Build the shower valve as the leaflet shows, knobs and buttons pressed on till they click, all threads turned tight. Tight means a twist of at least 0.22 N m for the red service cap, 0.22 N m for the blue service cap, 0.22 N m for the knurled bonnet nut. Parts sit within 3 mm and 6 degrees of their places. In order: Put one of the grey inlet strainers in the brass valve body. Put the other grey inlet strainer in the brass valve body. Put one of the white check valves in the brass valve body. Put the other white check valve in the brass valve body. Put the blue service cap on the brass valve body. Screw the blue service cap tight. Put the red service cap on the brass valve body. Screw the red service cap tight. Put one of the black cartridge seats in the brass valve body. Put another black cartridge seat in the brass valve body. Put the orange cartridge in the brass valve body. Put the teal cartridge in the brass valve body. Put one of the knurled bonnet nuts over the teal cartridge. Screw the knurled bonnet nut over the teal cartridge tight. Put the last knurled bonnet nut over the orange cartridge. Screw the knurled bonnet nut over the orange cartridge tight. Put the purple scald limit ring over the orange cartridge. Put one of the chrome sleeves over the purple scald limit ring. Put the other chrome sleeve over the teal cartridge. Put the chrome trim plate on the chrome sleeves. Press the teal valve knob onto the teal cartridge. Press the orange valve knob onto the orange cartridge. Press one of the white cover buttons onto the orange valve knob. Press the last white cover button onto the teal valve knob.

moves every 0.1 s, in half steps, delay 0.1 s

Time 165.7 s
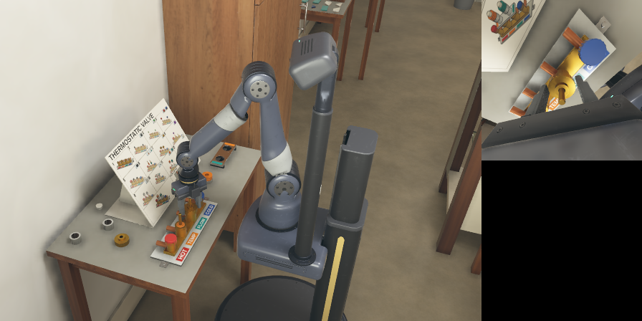C536 R464790572501600500573499568054e517666574

R502500500500384500500
R500498500500384500500
R500498502500384500500
R500500502500382500500
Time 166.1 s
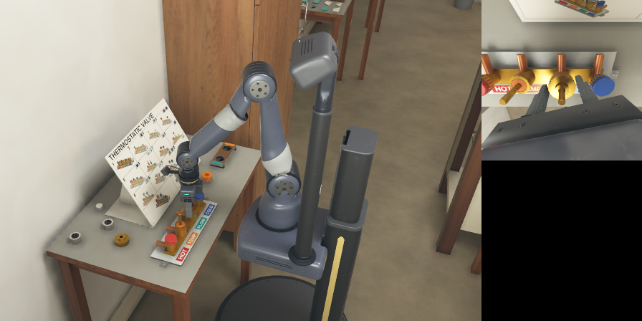C536 R464790572501600500493500600054e517666574

R502500502500380500500
R502500500500380500500
R500500500500382500500
R500500502500384500500
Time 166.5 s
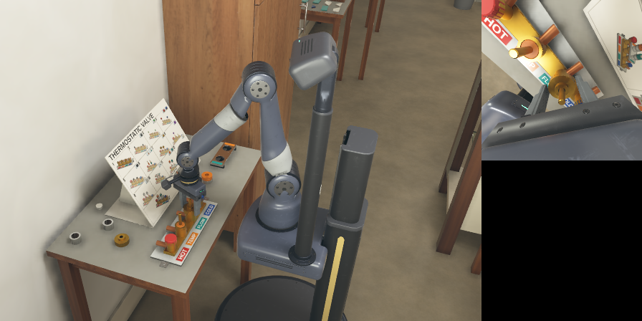C536 R464790572501600500418501557054e517666574

R500498502500380500500
R502498502500380500500
R502500500500384500500
R502500500500382500500
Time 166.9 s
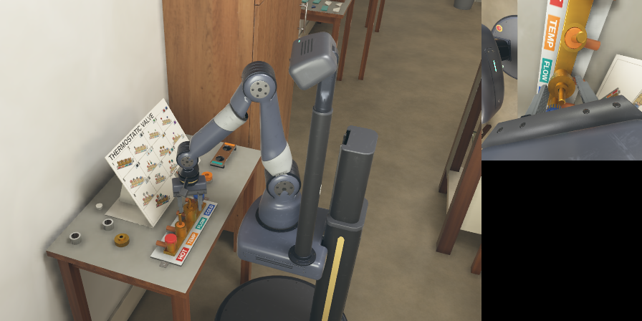C536 R464790572501600500405501470054e517666574

R500500502500382500500
R500498502500382500500
R500498500500390500500
R502500500498432500500
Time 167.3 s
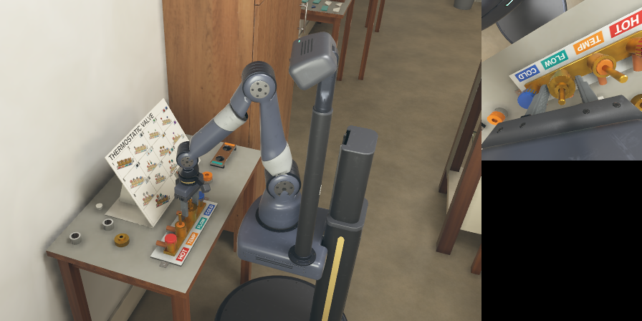C536 R464790572501600500462501407054e517666574

R502500502498474500500
hold
hold
R500500500500550500483
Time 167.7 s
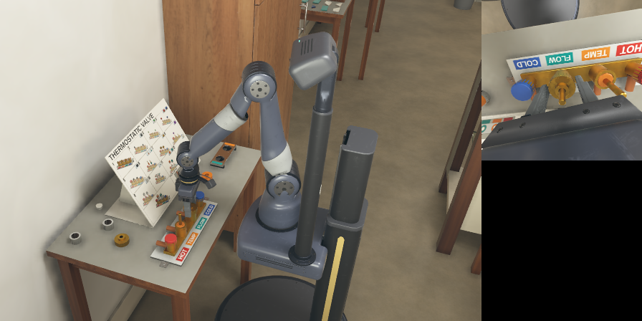C536 R464790572501600500483500402054e517666574

R500500500500600500500
R500500502500618500500
R500498502500620500500
R500498502500618500500
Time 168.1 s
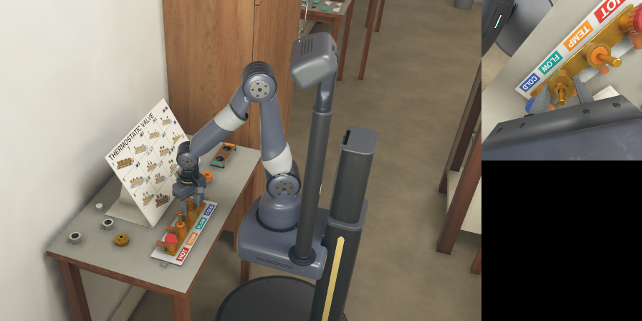C536 R464790572501600500423500437046e517666574

R500498502500618500500
R500498502500620500500
R500498502500618500500
R500498502500620498500
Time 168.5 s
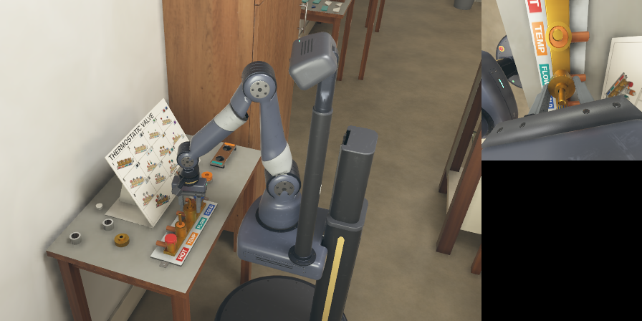C536 R464790572500600500402500521046e517666574

R502498502500620498500
R500500502500616500500
R500500502500618500500
R500500502500620500500
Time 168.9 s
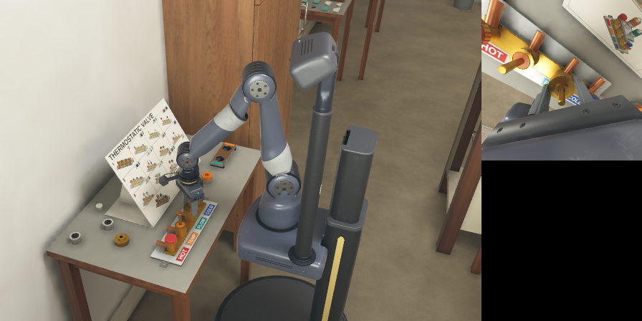C536 R464790572501600500456500590046e517666574

R500500502500618500500
R500500502500616500500
R500498502500618500500
R500500502500620500500
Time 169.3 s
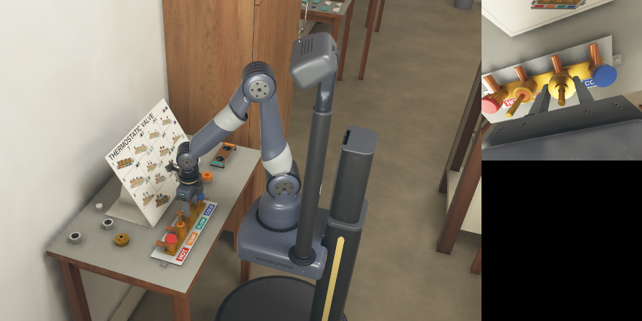C536 R464790572501600500543500590046e517666574

R500500502500618500500
R500500502500620500500
R500500502500618500500
R500500502500618500500
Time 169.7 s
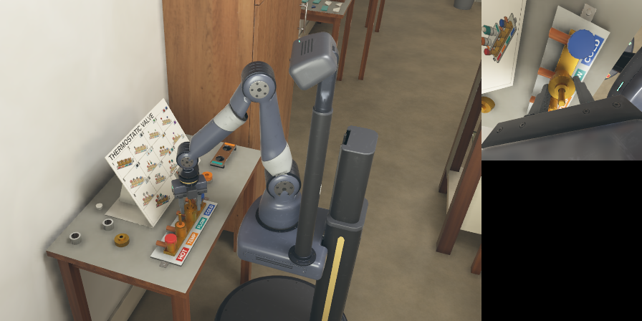C536 R464790572501600500597499522046e517666574

R500500502500616500500
R500500502500620500500
R500500502500618500500
R500500502500620500500
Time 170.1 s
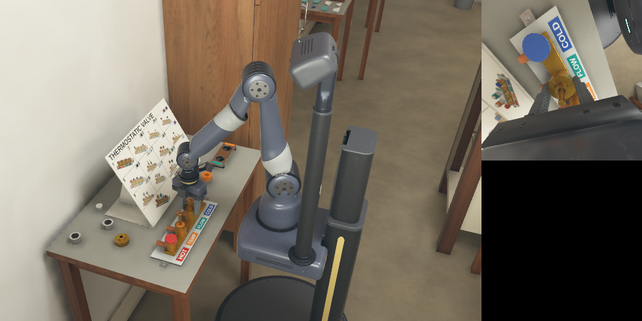C536 R464790572501600500579499439046e517666574

R500500502500612500500
R500498502500568500500
R500498502500524500500
hold
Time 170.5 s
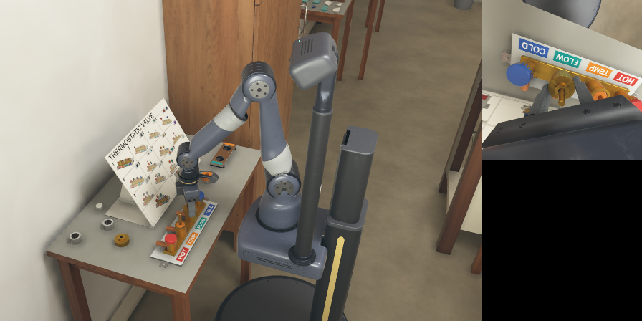C536 R464791572501600500526500404046e517666574

hold
R500498502500450500510
R500498502500400500508
R502498502500380500500
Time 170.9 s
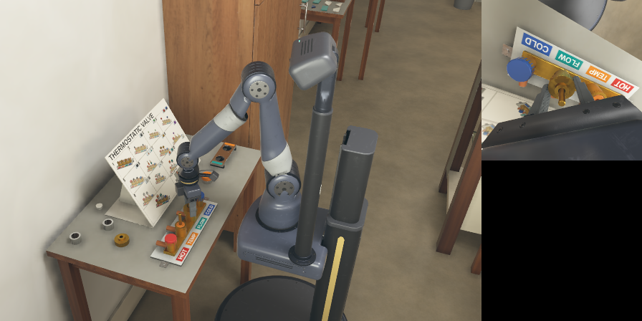C536 R464790572501600500549500413051e517666574

R502500500500380500500
R502500500500384500500
R500500502500382500500
R500500502500380500500
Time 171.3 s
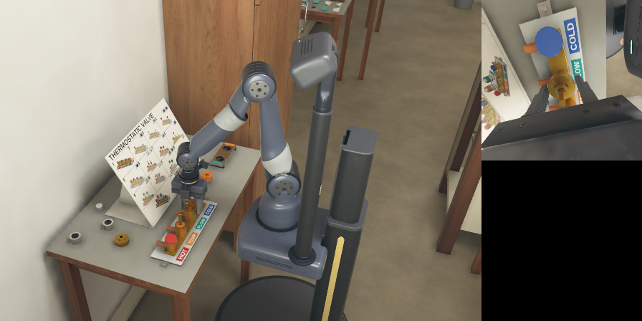C536 R464790572501600500596499473054e517666574

R500500500500380500500
R502500500500382500500
R502498502500382500500
R500498502500380500500
